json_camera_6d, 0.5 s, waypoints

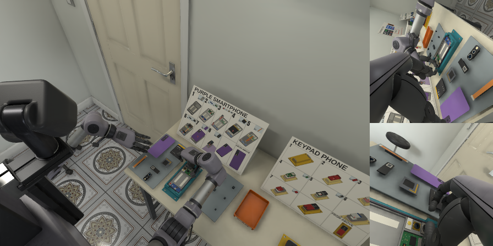R -1 202 1126, -17 53 83, -63 -71 32, 9, tips 16 30 109, 22 63 109, 5 44 74, -11 40 66, -27 38 59. L -228 100 1062, 37 20 91, -83 -38 42, 96, tips 15 12 123, 26 -105 124, 5 -106 125, -16 -106 122, -40 -102 103. Base. Camera 1021, 1 -64 -76
{"right": {"position": [-0.001, 0.202, 1.126], "rotation": [-0.760, 0.465, -0.453, -0.627, -0.708, 0.324], "gripper": 0.009, "thumb": [0.016, 0.030, 0.109], "index": [0.022, 0.063, 0.109], "middle": [0.005, 0.044, 0.074], "ring": [-0.011, 0.040, 0.066], "little": [-0.027, 0.038, 0.059]}, "left": {"position": [-0.228, 0.100, 1.062], "rotation": [-0.425, 0.905, -0.026, -0.826, -0.377, 0.418], "gripper": 0.096, "thumb": [0.015, 0.012, 0.123], "index": [0.026, -0.105, 0.124], "middle": [0.005, -0.106, 0.125], "ring": [-0.016, -0.106, 0.122], "little": [-0.040, -0.102, 0.103]}, "base": [0.000, 0.000, 0.000]}

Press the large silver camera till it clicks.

{"right": {"position": [-0.002, 0.207, 1.131], "rotation": [-0.761, 0.465, -0.453, -0.627, -0.708, 0.325], "gripper": 0.008, "thumb": [0.016, 0.030, 0.109], "index": [0.022, 0.063, 0.109], "middle": [0.005, 0.044, 0.074], "ring": [-0.012, 0.040, 0.065], "little": [-0.027, 0.038, 0.060]}, "left": {"position": [-0.227, 0.101, 1.062], "rotation": [-0.425, 0.905, -0.026, -0.826, -0.377, 0.418], "gripper": 0.096, "thumb": [0.015, 0.012, 0.123], "index": [0.026, -0.105, 0.124], "middle": [0.005, -0.106, 0.125], "ring": [-0.016, -0.106, 0.122], "little": [-0.040, -0.102, 0.103]}, "base": [0.000, 0.000, 0.000]}
